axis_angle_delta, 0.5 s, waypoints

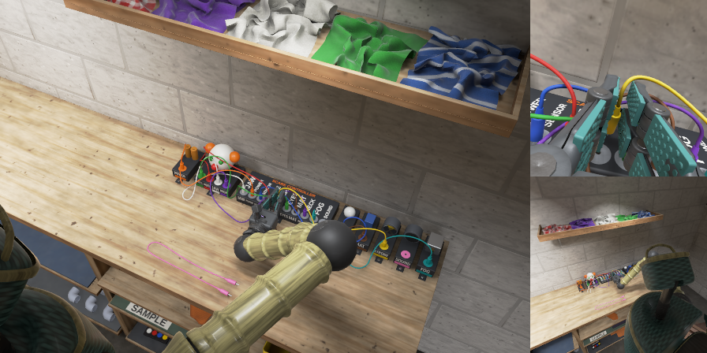R 906 -234 943, 99 -12 1, -12 -99 0, 12. Camera -117 -545 2249, 63 22 -75, 33 -95 0

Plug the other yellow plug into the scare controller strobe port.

position: 0.0 0.2 0.1; rotation: -0.15 0.99 -0.02 1.1; gripper: 0.0
